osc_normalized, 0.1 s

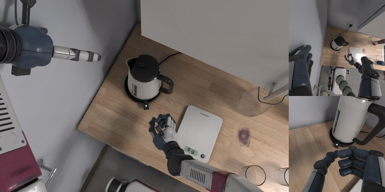R 534 131 122, 52 64 -56, 84 -50 21, 0, tips 0 0 146, 23 11 109, 0 11 108, -23 11 108. L 506 361 600, 52 -13 -84, 6 -98 19, 126, tips 0 76 145, 23 -74 147, 0 -74 147, -23 -74 147. Camera 353 87 1088, 25 13 -96, 44 -90 0

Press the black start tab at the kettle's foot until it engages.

[0.000, 0.000, 0.000, 0.000, 0.000, 0.000, 1.00, 0.000, -0.026, 0.006, 0.000, 0.006, 0.026, 0.000, 0.007, 0.026, 0.000, 0.009, 0.024, 0.000, 0.000, 0.000, 0.000, 0.000, 0.000, -1.00, 0.000, 0.000, 0.000, 0.000, 0.000, 0.000, 0.000, 0.000, 0.000, 0.000, 0.000, 0.000]
